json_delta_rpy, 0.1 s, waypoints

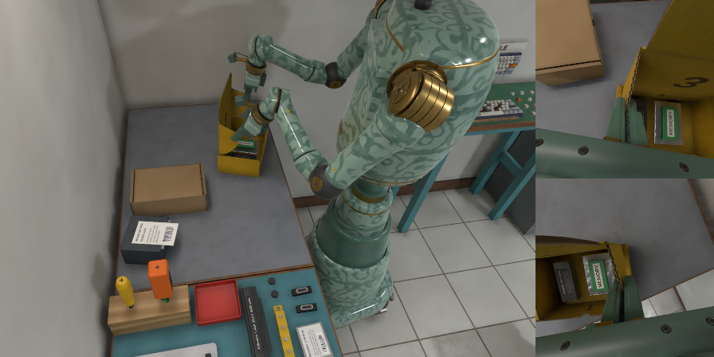R 470 -222 170, 22 2 -97, 8 -100 0, 3. L 468 -7 170, 61 -5 -79, -10 -100 -1, 3. Base. Camera 288 948 990, 5 -69 -72, -99 -13 6

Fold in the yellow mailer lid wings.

{"right": {"position": {"x": -9.9, "y": 10.7, "z": -5.5}, "rotation": {"roll": 0.4, "pitch": -1.5, "yaw": -7.6}, "grip": 0.07}, "left": {"position": {"x": -8.7, "y": -8.2, "z": -9.0}, "rotation": {"roll": -0.8, "pitch": -4.7, "yaw": 8.1}, "grip": 0.04}, "base": {"forward": -0.8, "left": 0.7, "turn_left": 0.0}}
